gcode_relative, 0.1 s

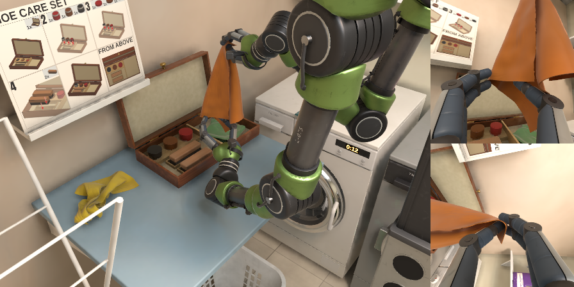R 525 -53 1357, 95 -27 -13, 12 -6 99, 0, tips 0 -2 145, 12 3 148, -12 5 146. L 545 -9 1115, 78 -31 54, -37 -93 0, 37, tips 0 28 145, 12 -26 147, -12 -26 147. Base. Camera -179 808 1815, 53 -61 -59, -75 -66 -1

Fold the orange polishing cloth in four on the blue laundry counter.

T2 G91 G1 X-2.1 Y0.6 Z3.9 A-0.2 B-0.2 C1.4 S36.8
